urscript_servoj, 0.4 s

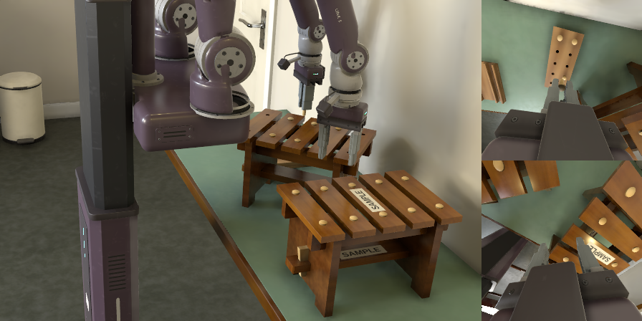R joints 7 -8 59 107 1 22 -54, 320 -219 253, 0 1 -100, 72 -70 0, 56. L joints 11 39 31 82 -1 28 -10, 475 270 182, 1 1 -100, 0 -100 -1, 14. Torso joints 839. Base. Camera -352 -1385 842, 33 85 -42, 94 -34 5
servoj([0.1219, -0.1387, 1.0256, 1.8590, 0.0167, 0.3915, -0.9347]) # right
rq_move(102) # right
servoj([0.1903, 0.6768, 0.5461, 1.4240, -0.0172, 0.4852, -0.1774]) # left
rq_move(216) # left
set_torso([0.839])
set_base([0.000, 0.000, 0.0000])

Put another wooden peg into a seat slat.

servoj([0.1222, -0.1386, 1.0255, 1.8585, 0.0178, 0.3911, -0.9360]) # right
servoj([0.0967, 0.3168, 0.6140, 1.7607, -0.0136, 0.4562, -0.0873]) # left
rq_move(255) # left
set_base([0.000, 0.000, -0.0001])
